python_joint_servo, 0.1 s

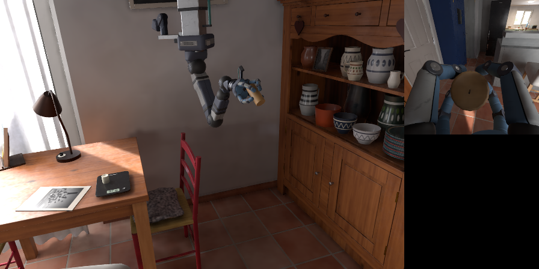R joints -142 27 132 -1 -72 136, -443 347 461, -79 62 -4, 46 54 -71, 39, tips 0 -23 142, 21 -1 142, 6 32 144, -33 -6 145. Torso joints 412. Base. Camera -746 1624 788, 39 -85 -37, -92 -39 -6
arm.servo_j([-2.471, 0.478, 2.310, -0.022, -1.262, 2.380])
arm.gripper.move(0.039)
arm.move_thumb(0.000, -0.023, 0.142)
arm.move_index(0.021, -0.001, 0.142)
arm.move_middle(0.006, 0.032, 0.144)
arm.move_ring(-0.033, -0.006, 0.145)
torso.move(0.412)
base.move(0.000, 0.000, 0.000)

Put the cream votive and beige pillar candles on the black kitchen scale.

arm.servo_j([-2.466, 0.479, 2.309, -0.034, -1.262, 2.391])
arm.gripper.move(0.024)
arm.move_thumb(0.000, -0.022, 0.142)
arm.move_index(0.017, 0.000, 0.140)
arm.move_middle(-0.005, 0.016, 0.138)
arm.move_ring(-0.015, 0.004, 0.139)
base.move(0.018, -0.007, -0.085)
